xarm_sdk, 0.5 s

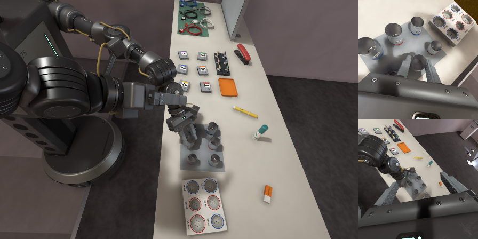R 605 -259 334, 71 45 -54, 70 -46 55, 110. L 715 -214 45, 45 -51 -73, -74 -67 0, 37. Camera 622 -526 644, 6 56 -83, 100 2 9
right.set_servo_cartesian([605.2, -259.3, 334.2, 134.7, -39.8, 89.9])
right.set_gripper_position(847)
left.set_servo_cartesian([715.1, -213.8, 45.2, 179.8, -42.7, -47.9])
left.set_gripper_position(284)

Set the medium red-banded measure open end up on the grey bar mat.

right.set_servo_cartesian([604.9, -259.3, 334.3, 134.7, -39.8, 90.0])
left.set_servo_cartesian([715.1, -213.3, 33.9, 179.8, -42.7, -48.0])
left.set_gripper_position(210)
